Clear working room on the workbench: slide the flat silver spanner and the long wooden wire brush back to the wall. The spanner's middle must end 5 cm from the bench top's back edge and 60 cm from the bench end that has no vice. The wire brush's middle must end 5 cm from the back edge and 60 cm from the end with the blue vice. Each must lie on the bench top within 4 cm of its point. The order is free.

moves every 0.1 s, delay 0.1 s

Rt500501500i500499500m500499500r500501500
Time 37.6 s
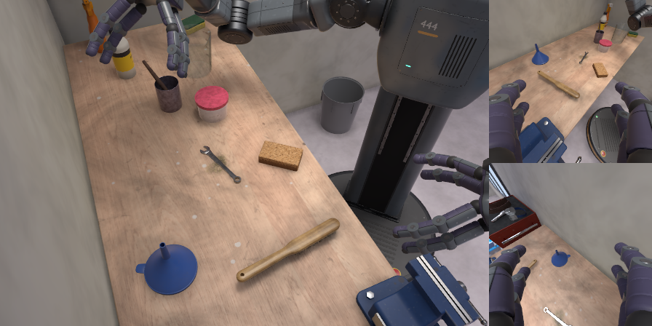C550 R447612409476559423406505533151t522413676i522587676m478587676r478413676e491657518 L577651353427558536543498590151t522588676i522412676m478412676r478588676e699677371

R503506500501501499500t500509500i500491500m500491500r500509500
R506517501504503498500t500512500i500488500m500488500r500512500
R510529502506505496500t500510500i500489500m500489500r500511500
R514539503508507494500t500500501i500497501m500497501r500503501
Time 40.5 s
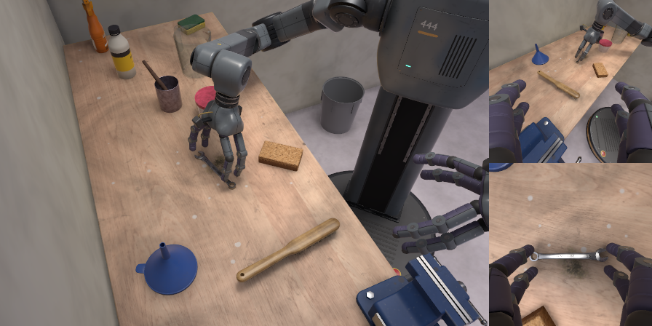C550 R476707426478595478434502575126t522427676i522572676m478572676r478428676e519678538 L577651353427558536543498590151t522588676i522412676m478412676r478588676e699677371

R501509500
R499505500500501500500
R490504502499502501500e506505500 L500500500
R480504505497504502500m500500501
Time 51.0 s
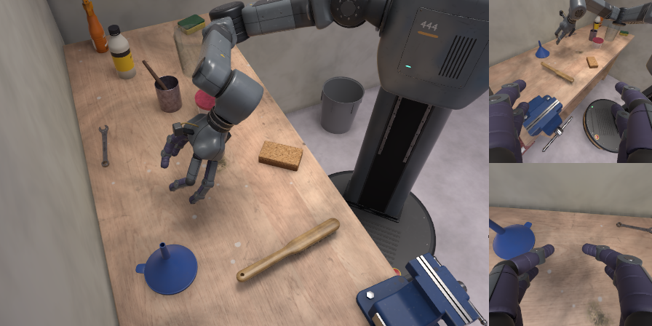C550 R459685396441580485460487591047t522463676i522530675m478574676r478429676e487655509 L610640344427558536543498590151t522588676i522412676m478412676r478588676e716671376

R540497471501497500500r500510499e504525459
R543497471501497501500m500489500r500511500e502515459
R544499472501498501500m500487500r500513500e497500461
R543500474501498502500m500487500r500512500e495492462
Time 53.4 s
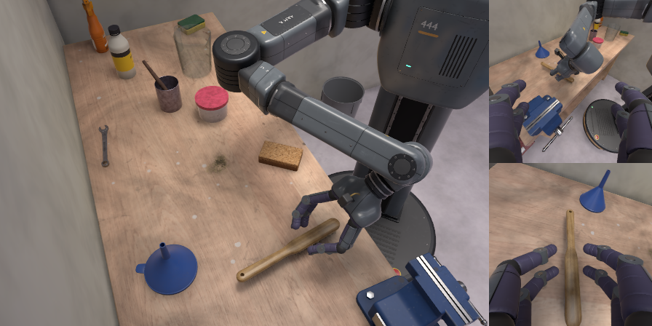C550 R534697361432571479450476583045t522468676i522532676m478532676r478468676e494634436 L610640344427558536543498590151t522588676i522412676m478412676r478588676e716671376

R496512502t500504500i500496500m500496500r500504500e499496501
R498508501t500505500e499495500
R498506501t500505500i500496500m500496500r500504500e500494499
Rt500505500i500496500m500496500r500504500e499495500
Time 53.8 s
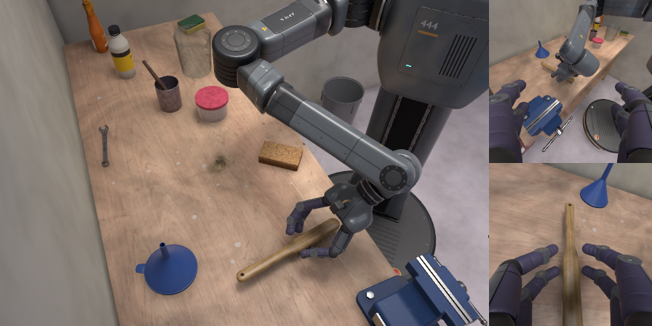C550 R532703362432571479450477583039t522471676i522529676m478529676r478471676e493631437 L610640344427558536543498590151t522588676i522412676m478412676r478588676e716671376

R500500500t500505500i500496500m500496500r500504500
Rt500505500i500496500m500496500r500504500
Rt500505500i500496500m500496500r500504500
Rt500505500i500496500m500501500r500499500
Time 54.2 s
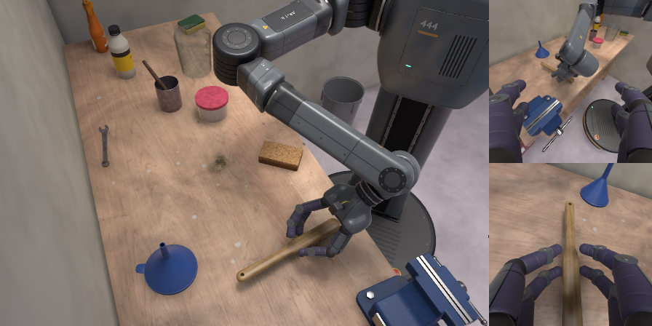C550 R531704362433571479450477583028t522478676i522525676m478525676r478475676e493629436 L610640344427558536543498590151t522588676i522412676m478412676r478588676e716671376

Rt500505500i500496500m500501500r500499500
Rt500505500i500496500
Rt500505500i500496500
Rt500505500i500496500
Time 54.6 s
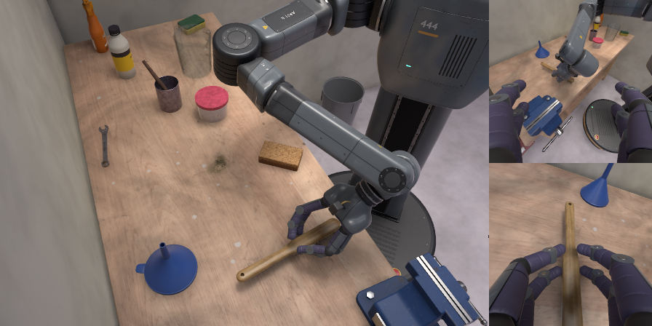C550 R531704362433571480450477583017t522484676i522520676m478526676r478474676e493630436 L610640344427558536543498590151t522588676i522412676m478412676r478588676e716671376

Rt500505500i500496500
Rt500505500i500496500
Rt500505500i500496500
Rt500504500i500496500
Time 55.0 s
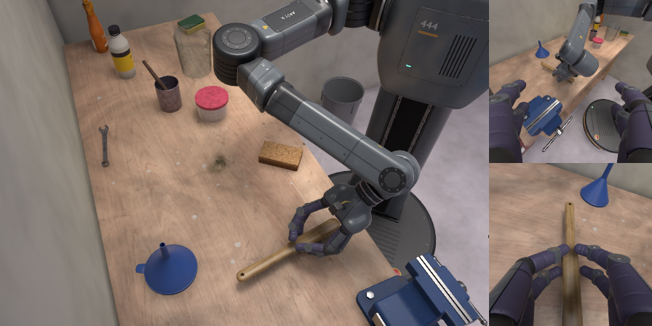C550 R531704362433571480450477583005t522491676i522515676m478526676r478474676e493630436 L610640344427558536543498590151t522588676i522412676m478412676r478588676e716671376

Ri500496500
Ri500496500
Ri500495500
Ri500495500
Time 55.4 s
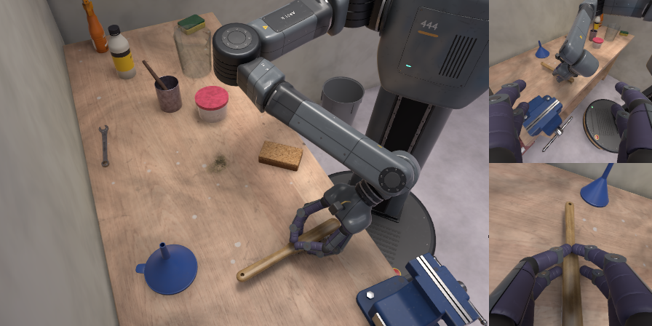C550 R531704362433571480450477583000t522494676i522511676m478526676r478474676e493630436 L610640344427558536543498590151t522588676i522412676m478412676r478588676e716671376

Rt500503499i500496498m500495499r500504499
Rt500504498i500495497r500505498
Rt500501499i500496499m500499500r500501500
Rt500503498i500494498m500496499r500504499
Rt500504499
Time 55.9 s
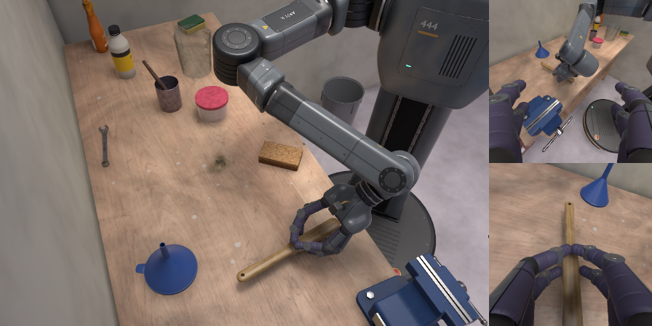C550 R531704362433571480450477583000t522494676i522510676m478525676r478475675e493630436 L610640344427558536543498590151t522588676i522412676m478412676r478588676e716671376

Ri500494498e502492497
Re502483495
Rt500504498e504479494
Rt500503498i500495498e504478495
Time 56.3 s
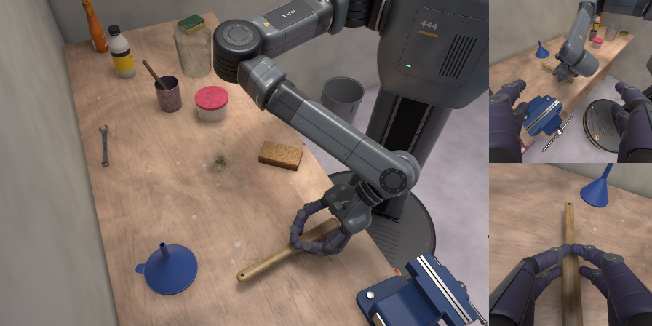C550 R531704362433571479450477583000t522494676i522509676m478525676r478476676e494626435 L610640344427558536543498590151t522588676i522412676m478412676r478588676e716671376

Re506478493
Re506478494
Re507477494
Rt500503499e507479495
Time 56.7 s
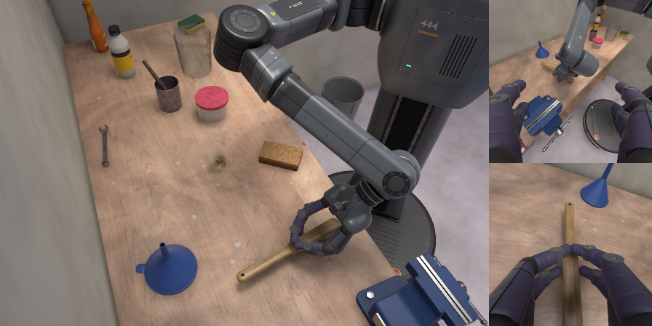C550 R531704362432571479450477583000t522494676i522509676m478524676r478476675e496616432 L610640344427558536543498590151t522588676i522412676m478412676r478588676e716671376

R496500504e503483500 L500499500
R490500511e495491509
R481500519500502500500t500502498e487495519
R473500526500503500500i500496498
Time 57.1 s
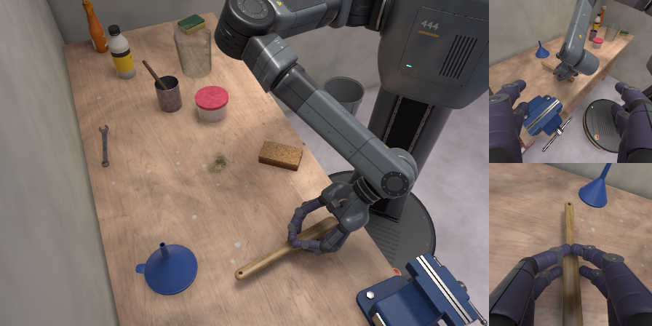C550 R529704364432571480450476583000t522493676i522509676m478524676r478476675e497609433 L610640344427557536543498590151t522588676i522412676m478412676r478588676e716671376

R468500531501503500500
R467500532
R465500530500501500500t500503499
R464500529
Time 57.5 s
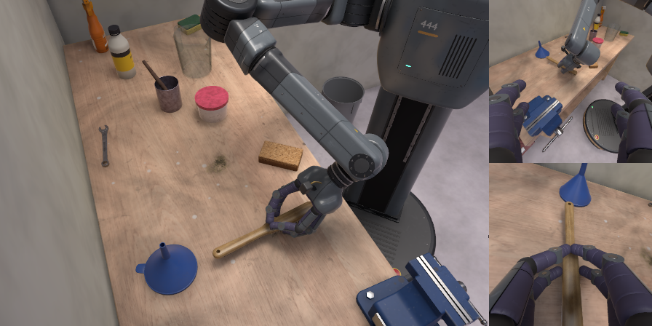C550 R516704376432571482453476585000t522493675i522509676m478524676r478476675e488608448 L610640344427558536543498590151t522588676i522412676m478412676r478588676e716671376

R462500527500499500500
R460500525500497500500e488502555
R459500522501496501500
R459500518501494501500
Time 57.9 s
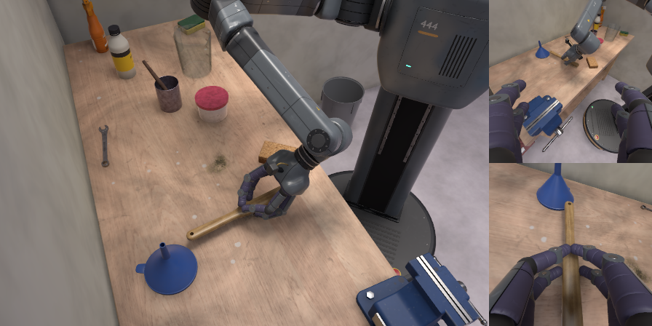C550 R499704388433571480451477584000t522493675i522509676m478524676r478476675e480608472 L610640344427557536543498590151t522588676i522412676m478412676r478588676e716671376

R459500514500491500500t500502499
R461500510500489500500
R462500507500489501500
R462500503500487501500
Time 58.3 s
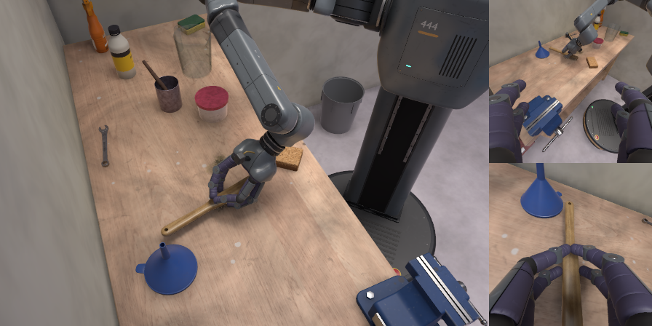C550 R481704394436572472440477577000t522493675i522509676m478524676r478476675e479617501 L610640344427557536543498590151t522588676i522412676m478412676r478588676e716671376

R461500500500485500500
R461500498500483500500i500497498
R462500496499482500500
R464500494499482500500
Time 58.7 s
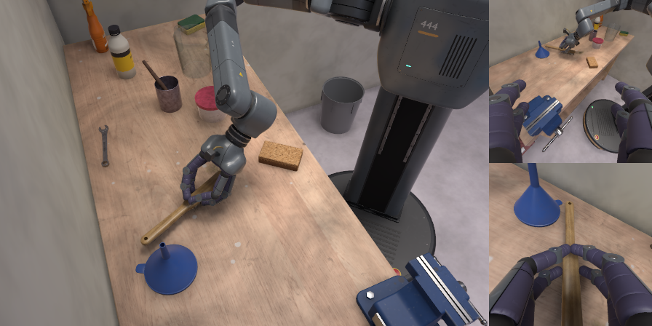C550 R464704393444572459425476561000t522493675i522509676m478524676r478476675e486630523 L610640344427558536543498590151t522588676i522412676m478412676r478588676e716671376

R466501492500481500500i500497499
R468501491500481500500
R469501492499481500500
R471500493499482500500
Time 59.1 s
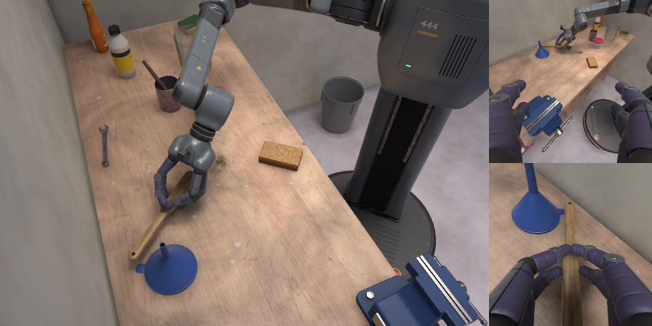C550 R450704390458572445410476538000t522493675i522509675m478524676r478476675e490634529 L610640344427558536543498590151t522588676i522412676m478412676r478588676e716671376

R473500495499484500500
R474501496499485500500
R474501497500485500500
R474500498500486500500
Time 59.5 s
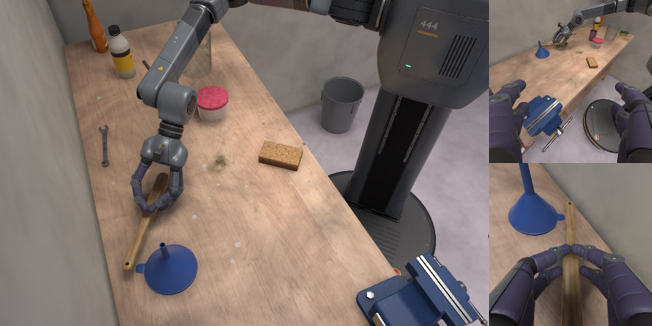C550 R438704387473571435404477514000t522493675i522509676m478524676r478476675e489632527 L609640344427558536543498590151t522588676i522412676m478412676r478588676e716671376

R473500500499486500500
R472501501499486500500
R473501502500487500500
R480500501500489500500
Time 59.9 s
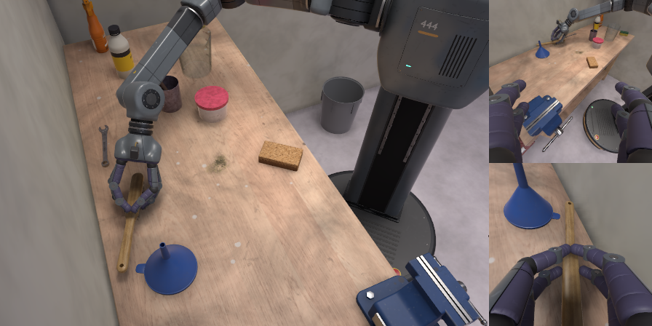C550 R426704387487571431403477494000t522493675i522509676m478524676r478476675e485629521 L610640344427558536543498590151t522588676i522412676m478412676r478588676e716671376

R488499500500493500500t500501499i500498499
R495499500500497501500t500493500i500506500m500500499r500500499
R499499500t500480501i500518501m500505500r500495500
R500499500500500500500t500476501i500523501m500507500r500493501
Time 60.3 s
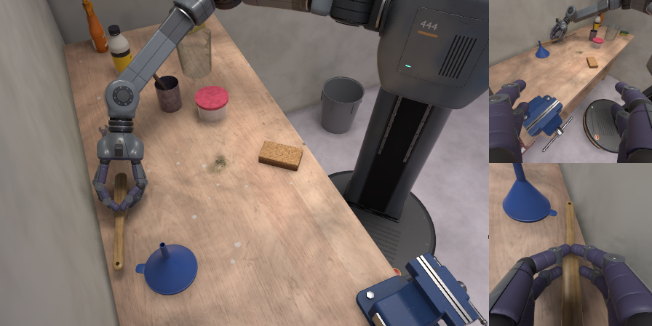C550 R419704388495571430404476483000t522491675i522510675m478525676r478475675e483627516 L609640344427558536543498590151t522588676i522412676m478412676r478588676e716671376

Rr500494501
hold
hold
hold
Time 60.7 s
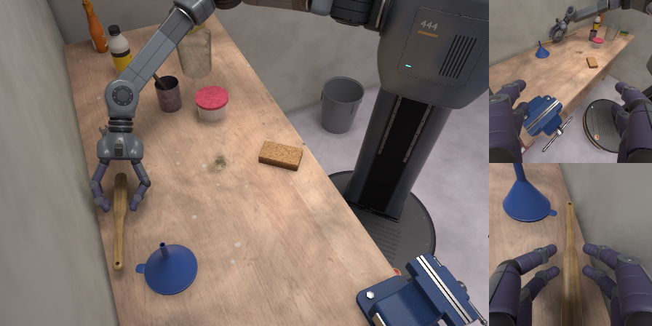C550 R419704388495571430404476483045t522467676i522532676m478531676r478469676e483627516 L610640344427558536543498590151t522588676i522412676m478412676r478588676e716671376

R500491502500499500500
R502482505t500497500i500504500m500505500r500495500
R507472508t500488500i500512500m500513500r500487500
R512465511t500489500e509505521
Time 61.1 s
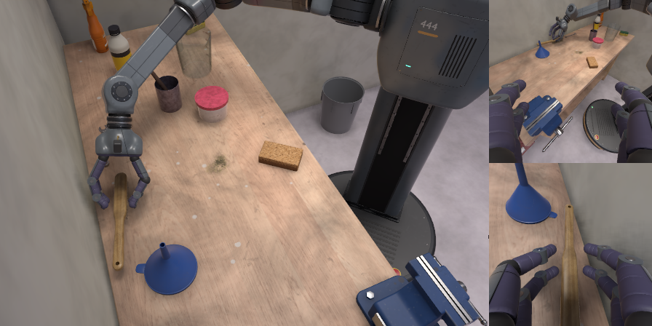C550 R419700389496571430405476482048t522466676i522534676m478533676r478468676e484628518 L609640344427558536543498590151t522588676i522412676m478412676r478588676e716671376

R517463514e511504524
R522467516e513507524
R523470516
R522471514
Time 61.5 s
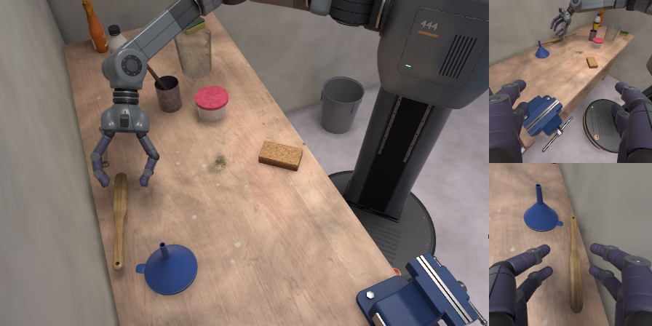C550 R427685395495571430405476482069t522456676i522544676m478544676r478456676e489631529 L610640344427558536543498590151t522588676i522412676m478412676r478588676e716671376

R519478512
R514485508
R508493503
R503498500
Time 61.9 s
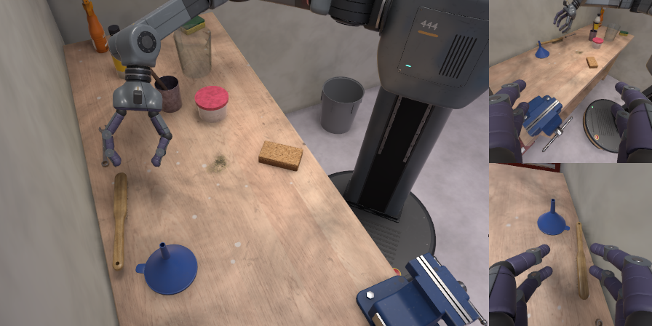C550 R435675400495571430405476482070t522456676i522544676m478544676r478456676e494633536 L610640344427558536543498590151t522588676i522412676m478412676r478588676e716671376

R500500500
hold
hold
hold
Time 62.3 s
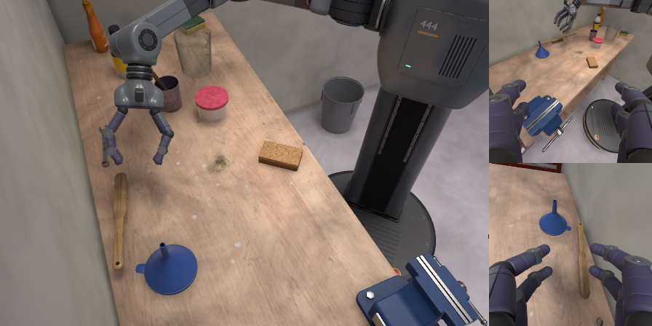C550 R435674401496571430405476482070t522456676i522544676m478544676r478456676e494633537 L609640344427558536543498590151t522588676i522412676m478412676r478588676e716671376

hold
hold
hold
hold
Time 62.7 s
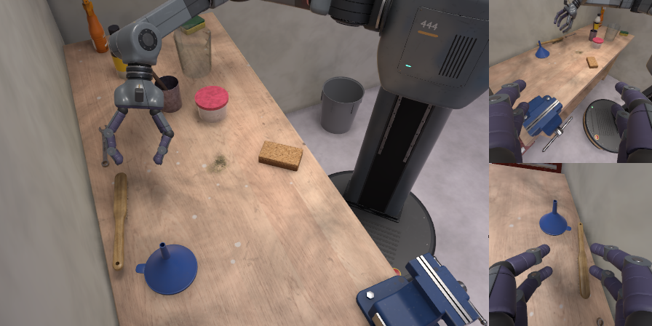C550 R435674401496571430405476482070t522456676i522544676m478544676r478456676e494633536 L609640344427558536543498590151t522588676i522412676m478412676r478588676e716671376

hold
hold
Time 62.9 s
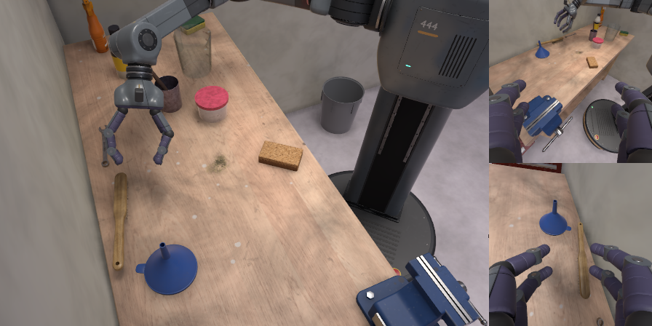C550 R435674401496571430405476482070t522456676i522544676m478544676r478456676e494633536 L609640344427558536543498590151t522588676i522412676m478412676r478588676e716671376

hold
hold
hold
hold
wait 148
done
